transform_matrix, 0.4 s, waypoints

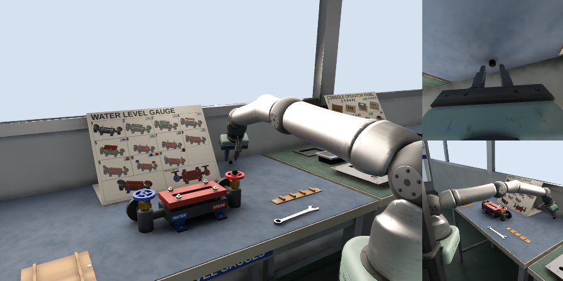R 390 -776 879, 15 -50 -85, 96 29 0, 30. Camera 321 472 1262, 12 -96 -24, -99 -12 0
matrix: -0.247 0.957 0.149 0.390 0.818 0.289 -0.497 -0.776 -0.519 -0.002 -0.855 0.879; gripper: 0.030

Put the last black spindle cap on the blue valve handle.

matrix: -0.247 0.957 0.150 0.391 0.818 0.289 -0.498 -0.776 -0.520 -0.001 -0.854 0.869
